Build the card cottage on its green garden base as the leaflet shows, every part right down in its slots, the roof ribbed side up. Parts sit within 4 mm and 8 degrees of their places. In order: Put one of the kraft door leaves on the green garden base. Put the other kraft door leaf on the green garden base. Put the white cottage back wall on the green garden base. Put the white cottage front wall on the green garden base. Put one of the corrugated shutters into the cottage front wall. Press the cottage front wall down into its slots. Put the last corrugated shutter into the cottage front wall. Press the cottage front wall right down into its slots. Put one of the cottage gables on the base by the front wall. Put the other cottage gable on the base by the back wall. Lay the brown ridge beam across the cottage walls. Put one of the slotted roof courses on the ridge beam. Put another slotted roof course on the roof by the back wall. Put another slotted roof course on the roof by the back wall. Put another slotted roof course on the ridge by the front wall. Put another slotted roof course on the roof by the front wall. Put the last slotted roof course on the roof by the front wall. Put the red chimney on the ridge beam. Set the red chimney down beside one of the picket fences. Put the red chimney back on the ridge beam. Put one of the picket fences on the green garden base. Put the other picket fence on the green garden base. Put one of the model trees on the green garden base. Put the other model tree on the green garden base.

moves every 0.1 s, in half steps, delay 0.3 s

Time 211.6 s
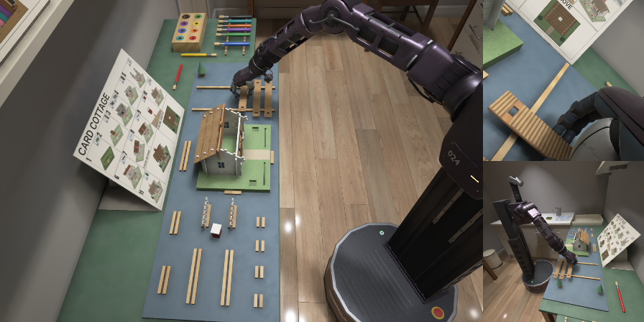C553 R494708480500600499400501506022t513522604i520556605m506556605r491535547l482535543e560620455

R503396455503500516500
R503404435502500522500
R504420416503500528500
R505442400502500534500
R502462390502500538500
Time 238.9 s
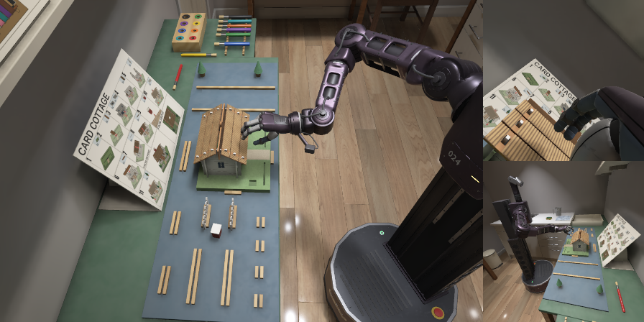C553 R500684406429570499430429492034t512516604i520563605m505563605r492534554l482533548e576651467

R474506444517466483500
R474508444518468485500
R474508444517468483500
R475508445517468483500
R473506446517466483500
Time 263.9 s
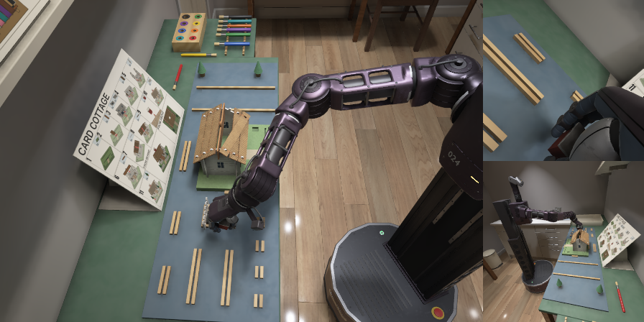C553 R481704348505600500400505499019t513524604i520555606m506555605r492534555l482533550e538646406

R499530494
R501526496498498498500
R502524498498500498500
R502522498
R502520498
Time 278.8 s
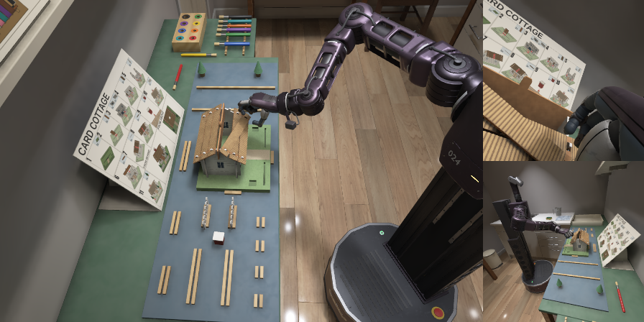C553 R497686429445583505424448538021t513515591i514561591m505536562r492534555l482533549e577637469

hold
R496506499
R490514500
R486522500
R486522500500500502500
R488520500
R492514499
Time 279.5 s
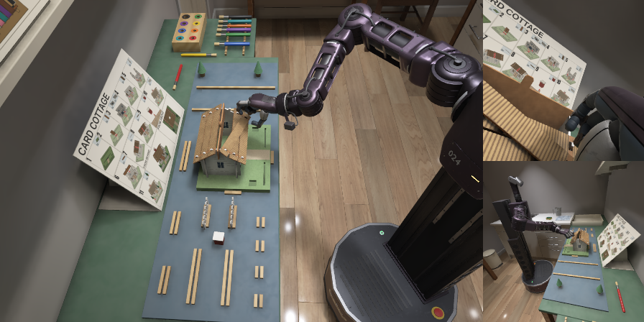C553 R496688429445583505424448538021t514516591i514563591m505537563r492534556l482533550e575638468

R496506499
hold
hold
hold
Rt500505500i500495500
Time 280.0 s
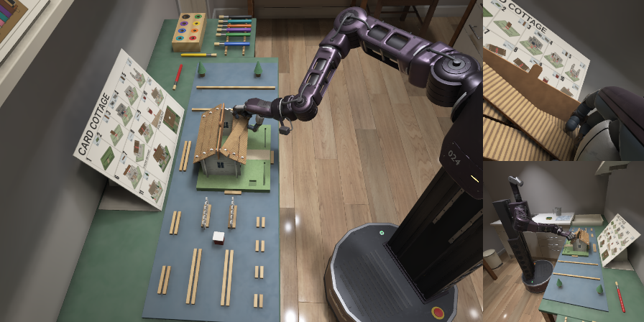C553 R493691430444583505424447538021t514516591i514563591m505537563r492534556l482533550e573639467

hold
Ri500495500
R500500500t500502500i500495500
Ri500495500
Rt500498500i500499500
R502500498t500501499i500498499m500500498r500500499l500500499
Rt500503498i500497498m500500497r500500497l500500498
Rt501505498i501495498
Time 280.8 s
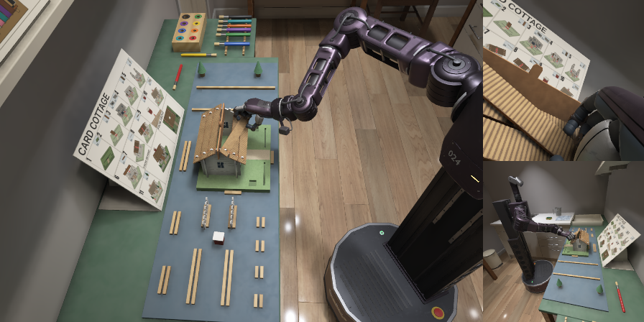C553 R493691430444583505424447538014t514520591i514556592m505536563r492534556l482533550e573639467

Rm500500497r500500498l501500498
Rr500500498l501501498
Rm500500497r500500498
Rr500500498l500500498
Rt500503499m500500497r500500498l500500498
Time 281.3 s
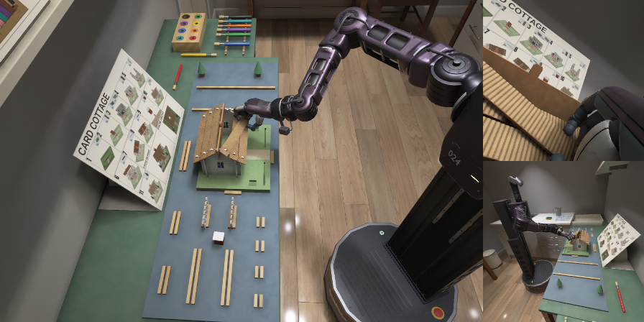C553 R493692430444583505424447538012t514522590i515556591m505537559r492534553l482533547e573639467

R502494498504502499500
R504492497506504499500
R504492497506504499500m500501499r500501499l500501499
hold
hold
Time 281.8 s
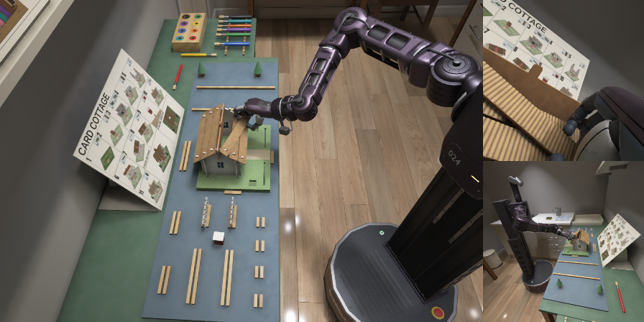C553 R493691430445583507424447538012t514522590i515556591m505537555r492534550l482534545e573639467

hold
R496496501504494499500
R492492503506490501500
R487488504510488500500
R487488504510486500500
R485486505510486500500
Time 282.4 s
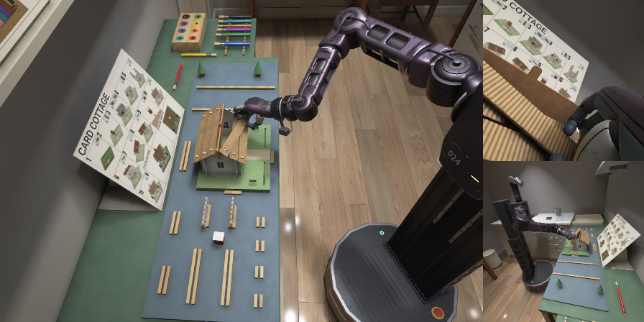C553 R493690430445583509424446535012t514522590i515556591m505538554r492535549l482535544e573639467

R485486505510486500500
R484488503511486502500
R486488500511486502500
R486488502511486502500
R484486501510486500500
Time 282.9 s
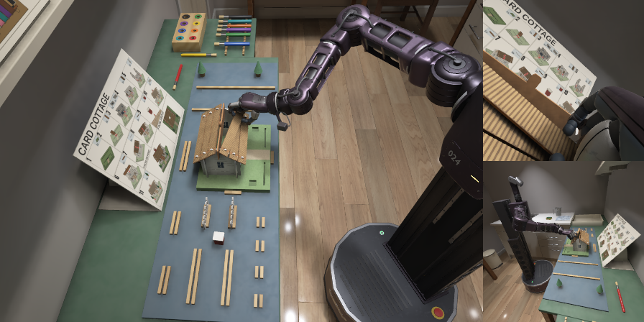C553 R489687431444582510420443520012t514522590i515556591m505538554r492535549l482535544e575638468

R484488501510486500500
R488488500508488501500
R494492499506492501500
hold
hold
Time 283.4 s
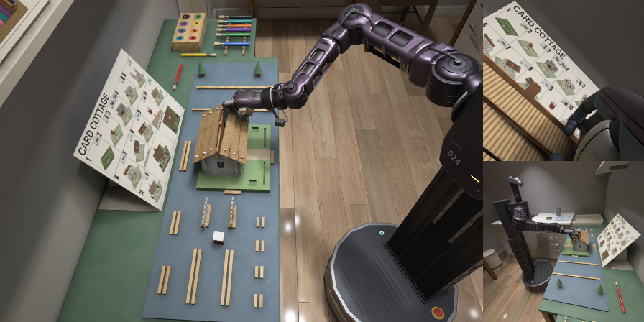C553 R485685432442581510419441507012t514522590i515556591m505538554r492535549l482535544e576637469

hold
R498502498499498504500
R496504499497496507500
R496506501497494507500
R498504500496496503500
hold
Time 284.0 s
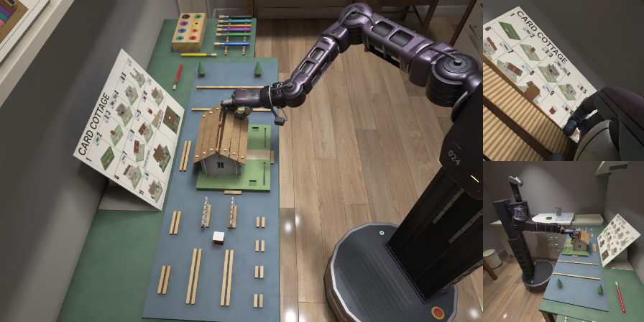C553 R484684432440579509421439504012t514522590i515556591m505538554r492535549l482535544e576637469

R500500498
hold
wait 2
R502500498t500501500i501497499
R504498497t500500501i500499500
Rt500498500i500502500
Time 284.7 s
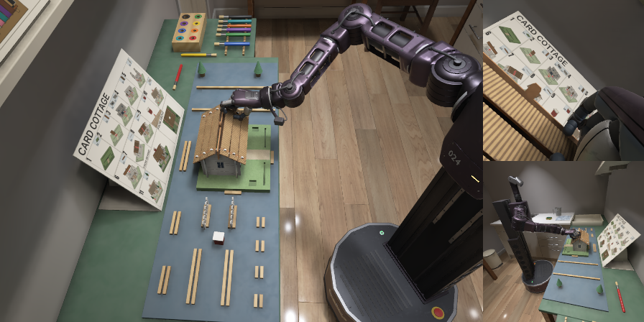C553 R483685432439579506421438503012t514522590i515556592m505538554r492535549l482535544e576637469

R504496499t499495501i499504500
Rt499496500i499505500
Rm500499503r500500502l500499502
Rm500500505r500498503l500498503
Rm500500505r500498503
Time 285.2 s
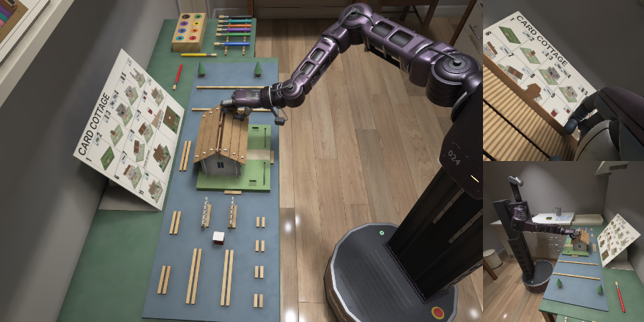C553 R484685432439579506421438503018t514518591i514560592m505538554r492535549l482535544e577637469

Rm500500505r500499503l501499502
Rl501499502
Rl500500501
R506494497m500500501r500500501l500500501
R511484496r500500501l500500501
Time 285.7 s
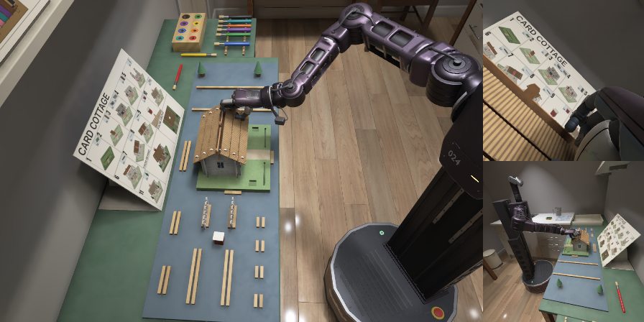C553 R484685432439579506421438503019t513517591i514561592m505537561r492533553l482532548e577637469

R516476497
R516472497r500501501l500500501
R512476498
Rl500501501
hold
hold
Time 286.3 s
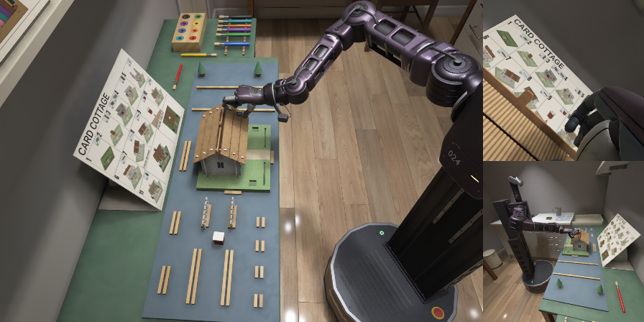C553 R487680432439579506421438503019t513517591i514561592m505537562r492533555l482532549e580636471

hold
Rt501498503i500503504m500500504
Rt501491510i501512511m499503519
Rt501481512i503521512m499521535
Rt501478508i503520507m500541535
Rt499483503i503512501m501547521
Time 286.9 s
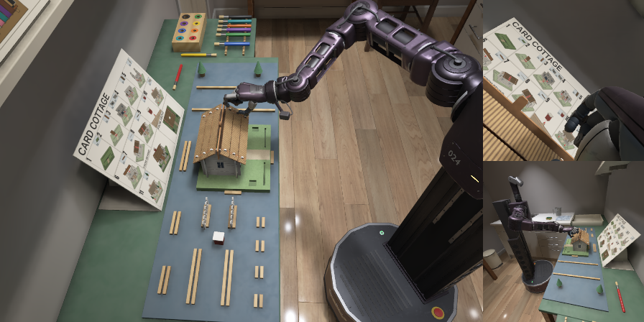C553 R487679432439579506421438503022t514516593i514564595m505536565r492534555l482533550e580636471

R502498498t498491500i504505499m501530506
Rt498496499m501516500
Ri502502500m500506500
hold
hold
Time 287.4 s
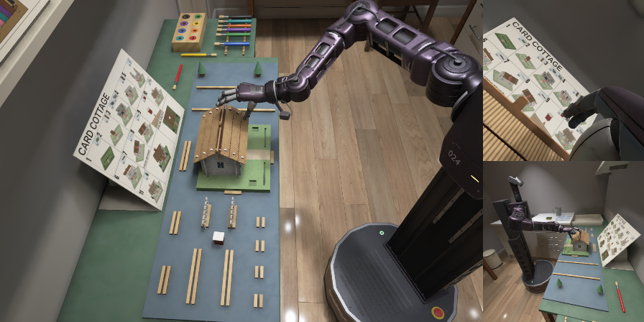C553 R487679432439579506421438503081t513491604i519588604m505585605r492534555l482533550e580636471

hold
hold
R499488496t500503501i500498501m500497500
R498476488500500498500t500518501i500488501m500488500
R496466464501502492500t500517501m500488500
R493466434502502486500t500513500i500489500m500488500
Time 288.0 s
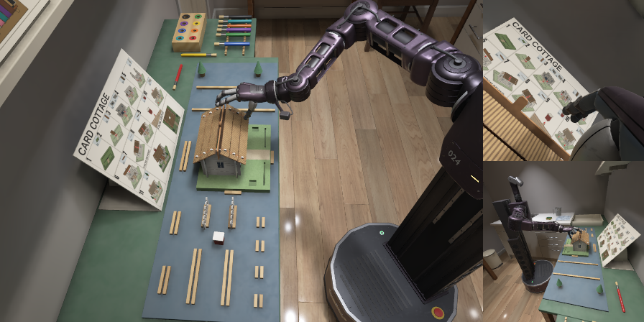C553 R487679432439579506421438503081t512490603i520589604m505590605r492534555l482533550e580636471

R488482405503504479500t500512500i500489500m500488500
R485500389502504477500t500508500i500489500m500488500
R482514383504506475500t500503500i500493500m500493500e403496427
R485518385504506475500t501512498m500497499l500500499e404488415
R484518383504506475500t500502500i500496500m500496500l501500500
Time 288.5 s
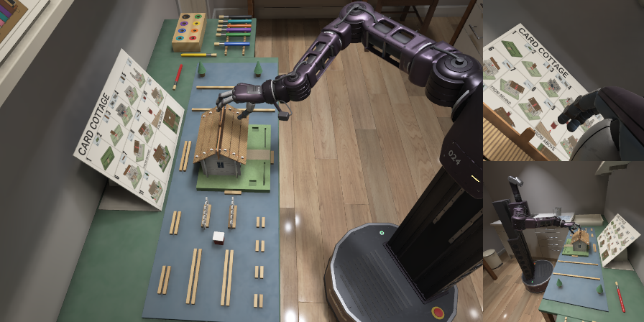C553 R486674422445583507417445504051t512509604i520573606m505573605r492534555l482533550e573636467

R487520385502506473500t501511498i500492499m500493499r500500499l500500499
R486520383502504473500t500497501i500498500m500498501r500500501l500500501
R487520385504504475500r500500501e435482389
R487524385504504475500
R485524387504506475500
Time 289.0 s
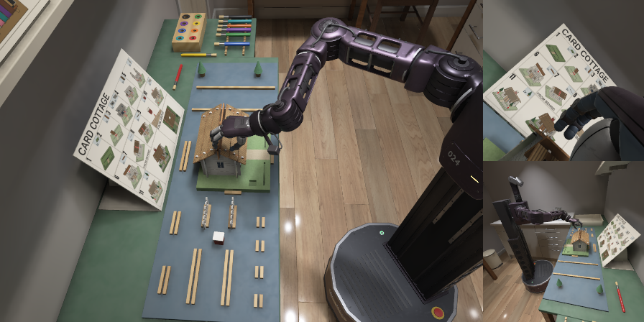C553 R482679391467594512406466508027t513522603i520561605m505561605r492534555l482533550e548635441

R488534391502506475500l500500499
R489536396502504477500t500499500
R492538414501504482500
R493536432502504488500
R493540448501502492500e498472417
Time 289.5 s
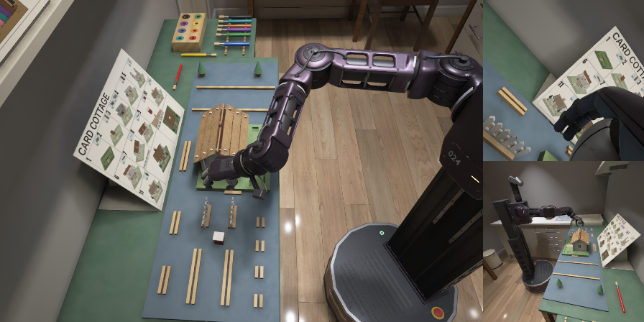C553 R479686364489598516401487512034t513517605i520563606m505563606r492534556l482533550e538635411

R497544456501502492500e502464418
R495542468499502494500e506486438
R500550474
R500546486502500498500
R501534494
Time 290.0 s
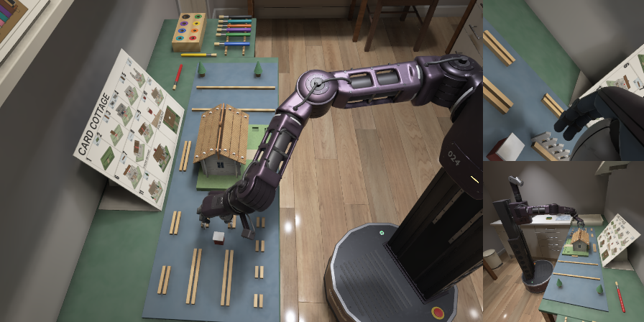C553 R477697349500599517401498514034t513516604i520563606m505563606r492534556l482533550e538634391

R504518497
hold
hold
hold
hold
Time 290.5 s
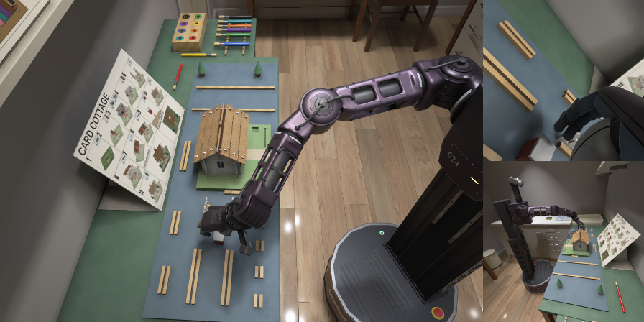C553 R477705346502598518401500514034t513516604i520563606m505563606r492534556l482533550e539639387

R502512498
R502526498
R502536498
R500532500498500500500
R502522500
hold
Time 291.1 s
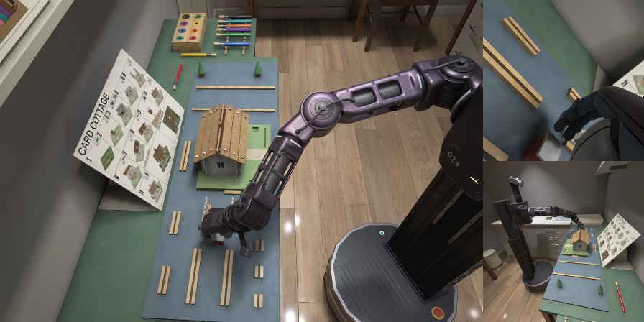C553 R477710346502598518401500514034t513516604i520563606m505563606r492534556l482533550e539642386

hold
Rt500505500i500494500m500494500
hold
Rt500505500i500494500m500494500
Rt500504500i500494500m500494500
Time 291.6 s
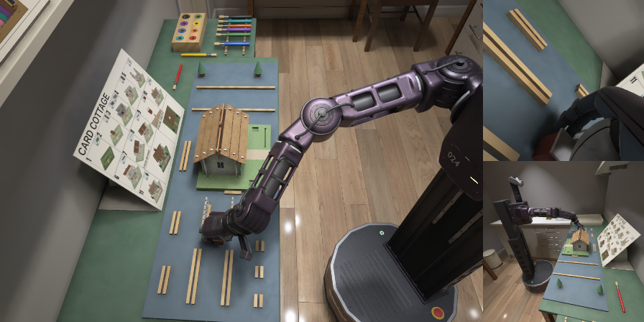C553 R477713346502599517401500514032t513517605i520562606m505561606r492534556l482533550e539644385

Rt500504500i500494500m500494500
Rt500501500i500497500m500498500
Rt500507498i500497499m500497498r500500499
Rt501513496i499495498m500495497r500500497l500500498
R502496500t501517495i499493497m500493496l501500498
